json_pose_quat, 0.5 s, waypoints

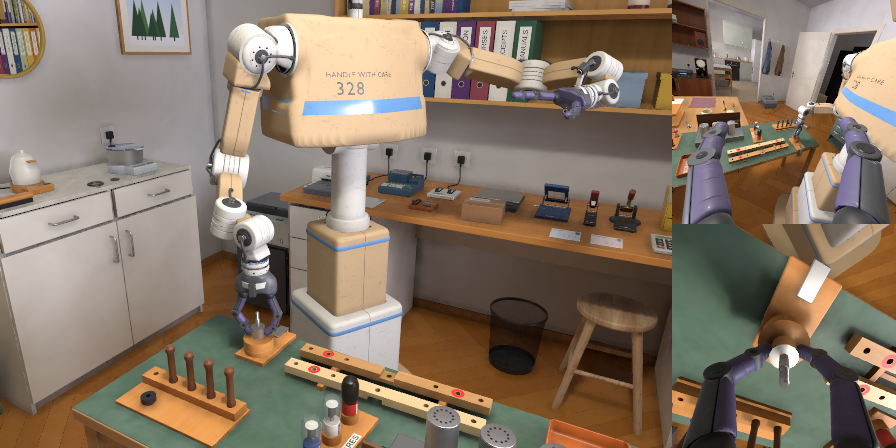R 197 -365 65, 0 0 -100, 59 81 0, 25, tips 0 -21 146, 0 21 146. L 374 294 556, 2 -100 -7, -97 -3 22, 126, tips 0 75 146, 0 -74 147. Base. Camera 1134 -741 666, -80 50 -33, 52 85 1
{"right": {"position": [0.197, -0.365, 0.065], "rotation": [0.001, 0.310, 0.951, 0.000], "gripper": 0.025, "thumb": [0.000, -0.021, 0.146], "index": [0.000, 0.021, 0.146]}, "left": {"position": [0.374, 0.294, 0.556], "rotation": [0.530, 0.576, -0.450, 0.431], "gripper": 0.126, "thumb": [0.000, 0.075, 0.146], "index": [0.000, -0.074, 0.147]}, "base": [0.000, 0.000, 0.000]}

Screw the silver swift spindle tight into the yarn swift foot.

{"right": {"rotation": [0.001, 0.103, 0.995, -0.002], "gripper": 0.033, "thumb": [0.000, -0.026, 0.146], "index": [0.000, 0.026, 0.147]}, "left": {"position": [0.373, 0.294, 0.557], "rotation": [0.529, 0.576, -0.450, 0.431]}}
